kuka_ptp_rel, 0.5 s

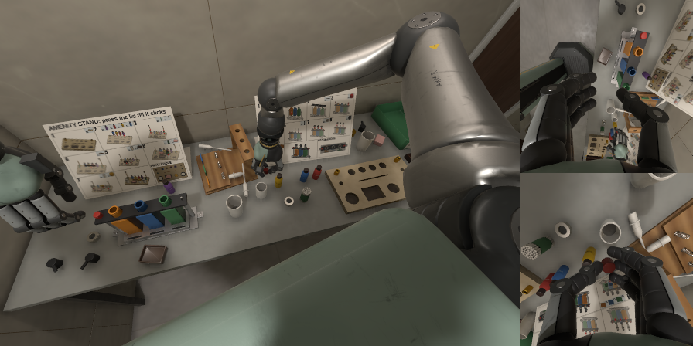R joints 100 43 -122 106 -63 -1 103, 501 -243 137, 3 0 -100, 66 75 2, 15, tips 0 -14 143, 23 10 145, 0 18 147, -23 10 145. L joints 140 45 -123 124 -74 30 -22, 436 231 381, 0 0 -100, 99 -10 0, 30, tips 0 24 145, 23 -23 146, 0 -23 146, -23 -22 146. Torso joints 825. Base. Head -26 55. Camera 120 -31 741, 52 -25 -82, -43 -90 0

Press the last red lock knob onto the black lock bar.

R: PTP_REL {A1 1.30, A2 -13.34, A3 1.27, A4 -3.24, A5 0.26, A6 5.78, A7 -25.04}
R: GRIP(0.3)
L: PTP_REL {A1 -0.42, A2 0.07, A3 -0.15, A4 0.23, A5 0.31, A6 -0.57, A7 0.21}
L: GRIP(29.7)
SET_torso({t1 4.0})
